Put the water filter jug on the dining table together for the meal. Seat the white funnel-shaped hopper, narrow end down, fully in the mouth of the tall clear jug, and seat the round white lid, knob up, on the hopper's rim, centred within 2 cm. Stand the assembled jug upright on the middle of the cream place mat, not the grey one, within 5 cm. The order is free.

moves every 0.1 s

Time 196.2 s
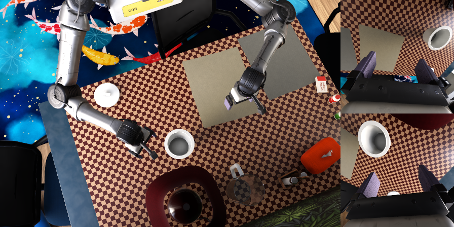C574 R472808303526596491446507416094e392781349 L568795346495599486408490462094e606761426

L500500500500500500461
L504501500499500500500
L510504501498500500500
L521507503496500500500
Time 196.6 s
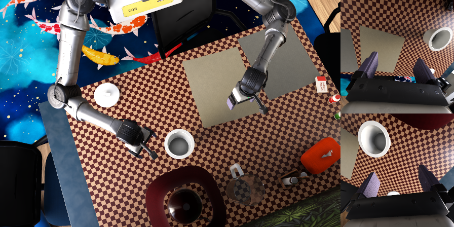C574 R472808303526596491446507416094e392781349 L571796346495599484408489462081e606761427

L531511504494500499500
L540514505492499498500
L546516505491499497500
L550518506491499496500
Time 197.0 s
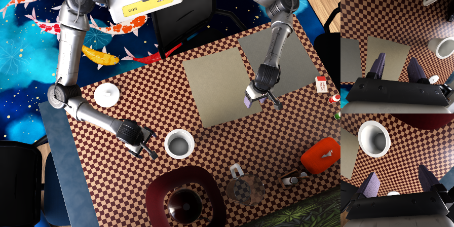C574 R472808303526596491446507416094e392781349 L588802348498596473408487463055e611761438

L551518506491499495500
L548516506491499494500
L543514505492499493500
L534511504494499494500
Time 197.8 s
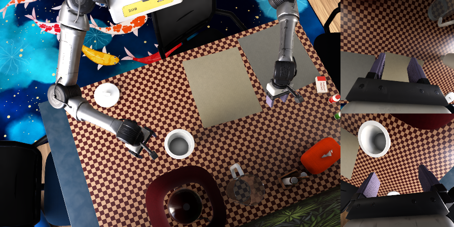C574 R472808303526596491446507416094e392781349 L613811352510591459408493462055e614760451

hold
hold
hold
B501500499
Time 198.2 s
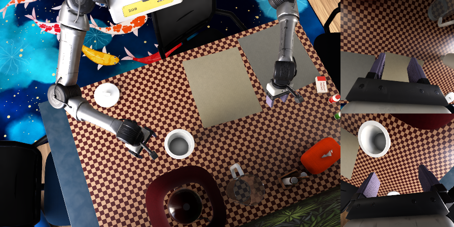C574 R472808303526596491446507416094e392781349 L613811351510591460408493462055e614760451

B509500490
B523500474
B538500457
B550502445
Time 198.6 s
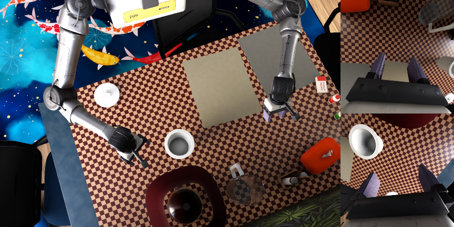C574 R463808293525596489438507422094e388781346 L607811329506591459405493471055e616760434

B557505437
B559507434
B556508436
B547510444
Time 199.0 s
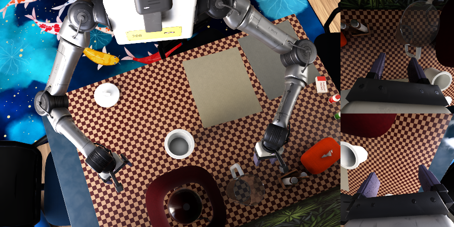C574 R443808274523596484425507435094e380781341 L592810282498591458401493489055e620760384

B536510456
B522506472
hold
hold
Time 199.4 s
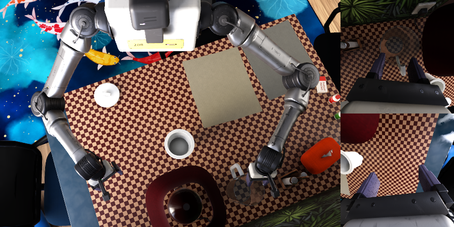C574 R436808269521596483420507440094e377781340 L585810266496591459400493496055e620760360

hold
hold
hold
hold
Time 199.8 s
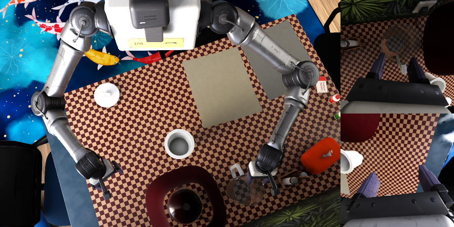C574 R436808270521596483421507440094e377781340 L585810268496591458400493496055e620760361

hold
L506502498499500499500
L512504495498500498500
L520507493497499497500
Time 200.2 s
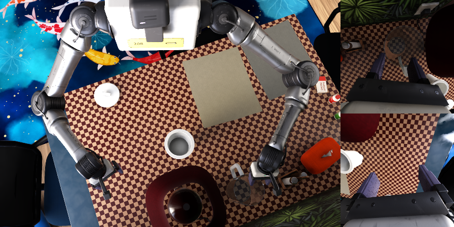C574 R436808270521596483420507440094e377781340 L588812266497590457400495496055e620760361

L524508492496499496500
L521507493496499496500
L515505495497499497500
L508503498
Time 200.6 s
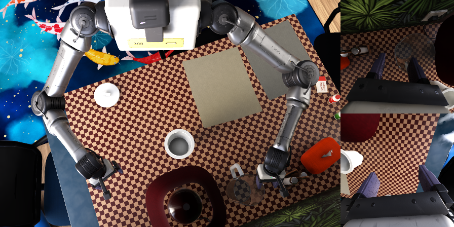C574 R436808270521596483420507440094e377781340 L596814264502588453400500494055e620761362

L503501499
hold
hold
L499506498
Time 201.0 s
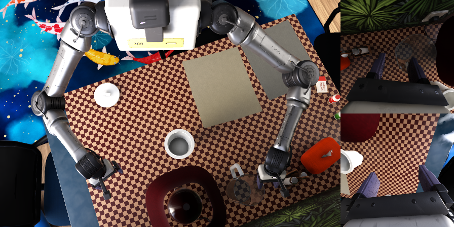C574 R436808270522596483420507440094e377781340 L597815263503588452400500494055e620761362

L499513495
L500524491
L500530488
L499532488
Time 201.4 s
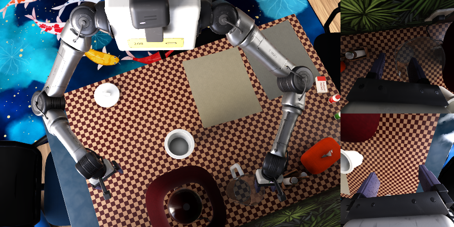C574 R437808270521596483420507440094e377781340 L597825259502588453400500494055e616765359

L500529489499500499500
L501522492
L500515495
L500507497
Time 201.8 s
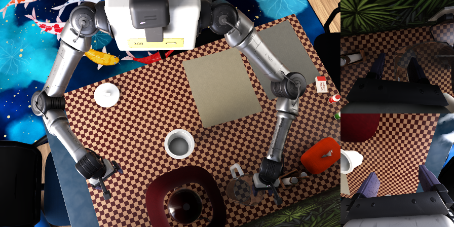C574 R436808270521596483420507440094e377781340 L597834256503588452400500494055e612770355

hold
L500500500
L500500500500500500460
L500500500500500500460
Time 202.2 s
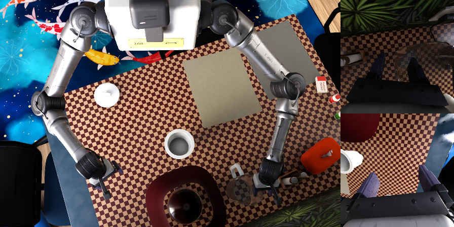C574 R436808270521596483420507440094e377781340 L597834256503588452400500494055e611770355

L499500500500500500460
hold
L500500500500500500460
L500500500500500500462
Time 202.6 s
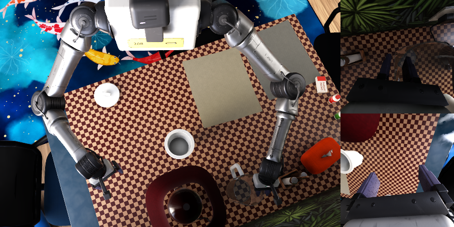C574 R436808270521596483420507440094e377781340 L597834256503588452400500494024e611770355

hold
hold
hold
hold
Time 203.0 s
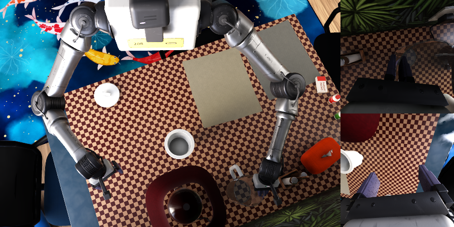C574 R436808270521596483420507440094e377781340 L596834256503588452400500494011e611770355

hold
hold
hold
hold
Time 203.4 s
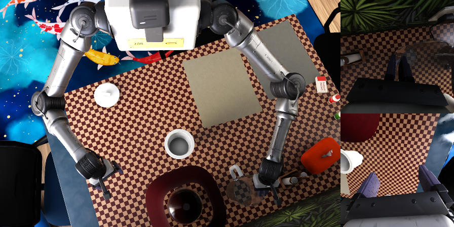C574 R436808270521596483420507440094e377781340 L596834256503588452400500494011e611770355

L502500501
hold
hold
hold
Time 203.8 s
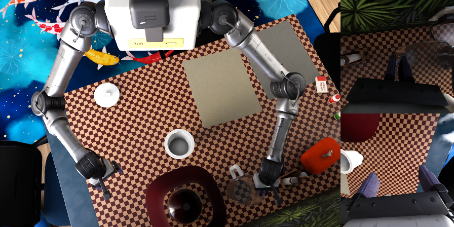C574 R436808270521596483420507440094e377781340 L597834256503588452400500494011e611770355

hold
L501492502500500501500
L504485503501500502500
L515479504501500503500
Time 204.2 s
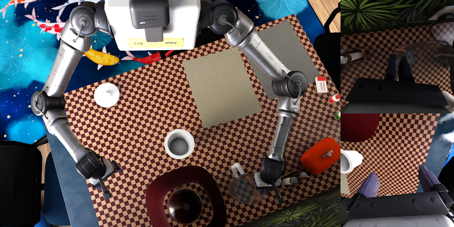C574 R436808270521596483421507440094e377781340 L598831258502589454400499494010e613769356

L524477504500500504500
L524481505
L515484504
L495487501
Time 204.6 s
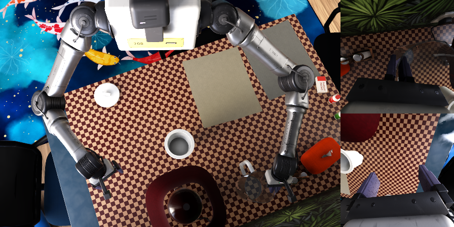C574 R436808270522596483421507440094e377781340 L606824260500589454400497494010e617765360

L479488499
L474491498
L479494499
L489496499
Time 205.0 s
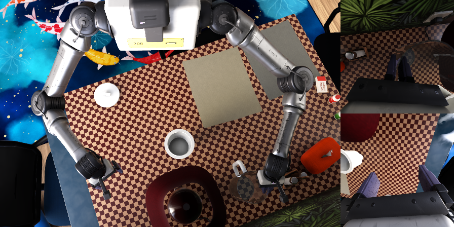C574 R436808270521596483420507440094e377781340 L596821259500588453400497494010e616765358

hold
hold
L501498500500500502500
hold
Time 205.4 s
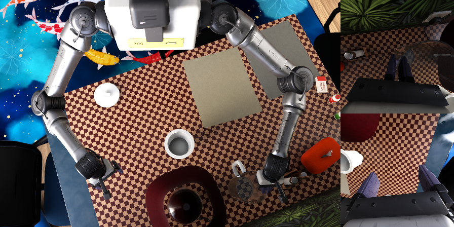C574 R436808270521596483420507440094e377781340 L596821259500588453400496494010e616765358

hold
L500498500500500502500 B499500501
B494498508
B484495521
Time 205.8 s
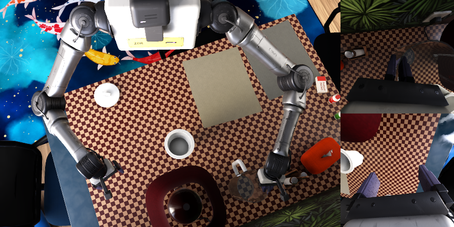C574 R438808270522596483421507439094e377781340 L598821262500588453400496492010e617765360

B473491536
B463487549
B455486560
B449487568
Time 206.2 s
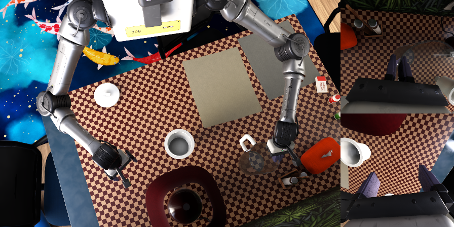C574 R454808281524596487432507427094e382781341 L613821297507588453403495477010e617765393

L501498501 B445489573
B444492574
B446495572
B451497567
